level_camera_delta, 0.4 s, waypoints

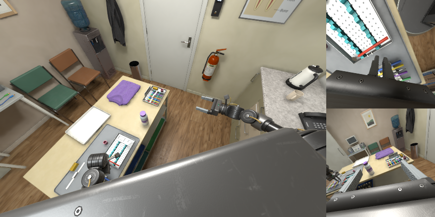R 252 584 441, -87 16 48, 50 15 86, 110. L -363 820 81, -13 99 -5, 35 0 -94, 12. Base. Camera 882, 0 83 56, 100 0 0

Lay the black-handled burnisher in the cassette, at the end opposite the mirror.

R500500500 L470498485502433498500 B500500500
